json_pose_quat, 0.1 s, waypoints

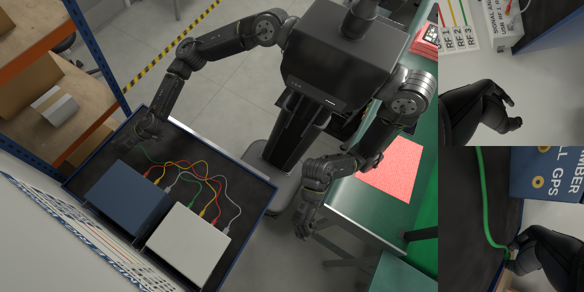R 561 -540 27, 11 -77 -63, 99 14 0, 0, tips 9 30 104, 17 48 105, 5 36 57, -8 33 51, -18 33 46. L 466 208 134, 35 74 -57, -91 42 0, 13, tips 13 -21 104, 12 -57 106, 5 -36 62, -8 -33 56, -18 -33 49. Base. Camera 714 20 958, -37 -23 -90, -57 82 3
{"right": {"position": [0.561, -0.540, 0.027], "rotation": [0.326, 0.592, 0.682, -0.280], "gripper": 0.000, "thumb": [0.009, 0.030, 0.104], "index": [0.017, 0.048, 0.105], "middle": [0.005, 0.036, 0.057], "ring": [-0.008, 0.033, 0.051], "little": [-0.018, 0.033, 0.046]}, "left": {"position": [0.466, 0.208, 0.134], "rotation": [0.392, -0.478, 0.746, 0.248], "gripper": 0.013, "thumb": [0.013, -0.021, 0.104], "index": [0.012, -0.057, 0.106], "middle": [0.005, -0.036, 0.062], "ring": [-0.008, -0.033, 0.056], "little": [-0.018, -0.033, 0.049]}, "base": [0.000, 0.000, 0.000]}

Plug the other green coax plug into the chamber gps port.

{"right": {"position": [0.549, -0.520, 0.045], "rotation": [0.339, 0.500, 0.761, -0.235], "thumb": [0.016, 0.047, 0.097], "index": [0.017, 0.029, 0.096], "middle": [0.005, 0.036, 0.054], "ring": [-0.008, 0.033, 0.050], "little": [-0.018, 0.033, 0.044]}, "left": {"rotation": [0.392, -0.476, 0.748, 0.246], "thumb": [0.014, -0.021, 0.104], "index": [0.012, -0.057, 0.105], "little": [-0.018, -0.033, 0.048]}, "base": [0.000, 0.001, 0.000]}
